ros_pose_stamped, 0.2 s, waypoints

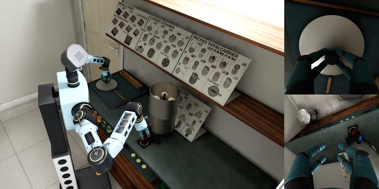R 383 -310 333, 29 0 -96, 1 100 0, 30, tips 19 -23 131, 19 23 131, -19 23 131, -19 -23 131. L 366 653 57, 0 0 -100, 90 44 0, 17, tips 19 17 130, 19 -17 131, -19 -18 130, -19 20 131. Base. Camera 33 -1117 1317, 29 73 -62, 94 -34 5
right_pose: {position: {x: 0.3827, y: -0.3096, z: 0.3331}, orientation: {x: 0.003, y: 0.989, z: -0.002, w: 0.149}}
right_gripper: {position: 0.0302}
right_thumb: {thumb_x: 0.0187, thumb_y: -0.0230, thumb_z: 0.1309}
right_index: {index_x: 0.0186, index_y: 0.0234, index_z: 0.1312}
right_middle: {middle_x: -0.0186, middle_y: 0.0229, middle_z: 0.1311}
right_ring: {ring_x: -0.0186, ring_y: -0.0233, ring_z: 0.1311}
left_pose: {position: {x: 0.3659, y: 0.6532, z: 0.0568}, orientation: {x: 0.529, y: 0.849, z: -0.002, w: 0.001}}
left_gripper: {position: 0.0170}
left_thumb: {thumb_x: 0.0193, thumb_y: 0.0166, thumb_z: 0.1295}
left_index: {index_x: 0.0186, index_y: -0.0166, index_z: 0.1306}
left_middle: {middle_x: -0.0186, middle_y: -0.0182, middle_z: 0.1304}
left_ring: {ring_x: -0.0186, ring_y: 0.0196, ring_z: 0.1307}
base: {forward: 0.0000, left: 0.0000, turn_left: 0.000}

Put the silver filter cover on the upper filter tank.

right_pose: {position: {x: 0.3825, y: -0.3100, z: 0.3331}, orientation: {x: -0.002, y: 0.989, z: -0.002, w: 0.148}}
right_gripper: {position: 0.0301}
right_thumb: {thumb_x: 0.0182, thumb_y: -0.0236, thumb_z: 0.1308}
right_index: {index_x: 0.0186, index_y: 0.0242, index_z: 0.1311}
right_middle: {middle_x: -0.0186, middle_y: 0.0228, middle_z: 0.1311}
right_ring: {ring_x: -0.0186, ring_y: -0.0234, ring_z: 0.1312}
left_pose: {position: {x: 0.3654, y: 0.6533, z: 0.0569}, orientation: {x: 0.434, y: 0.901, z: -0.003, w: 0.000}}
left_gripper: {position: 0.0218}
left_thumb: {thumb_x: 0.0183, thumb_y: 0.0191, thumb_z: 0.1305}
left_index: {index_x: 0.0186, index_y: -0.0201, index_z: 0.1306}
left_middle: {middle_x: -0.0186, middle_y: -0.0197, middle_z: 0.1303}
left_ring: {ring_x: -0.0186, ring_y: 0.0192, ring_z: 0.1306}
base: {forward: 0.0001, left: -0.0006, turn_left: 0.000}
